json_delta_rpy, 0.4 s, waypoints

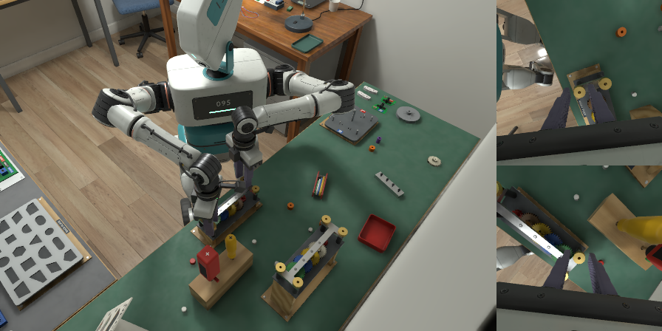R 511 -111 111, 0 0 -100, 91 -41 0, 38. L 361 20 111, 0 0 -100, 93 38 0, 38. Base. Camera 1072 -152 1029, -63 17 -76, 24 97 2

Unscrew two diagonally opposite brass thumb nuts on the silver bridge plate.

{"right": {"position": {"x": 0.1, "y": 0.5, "z": -0.4}, "rotation": {"roll": 0.0, "pitch": 0.0, "yaw": 11.2}, "grip": 0.00}, "left": {"position": {"x": 0.1, "y": 0.1, "z": 0.1}, "rotation": {"roll": 0.1, "pitch": 0.2, "yaw": 11.0}, "grip": 0.00}, "base": {"forward": -0.1, "left": -0.1, "turn_left": 0.0}}
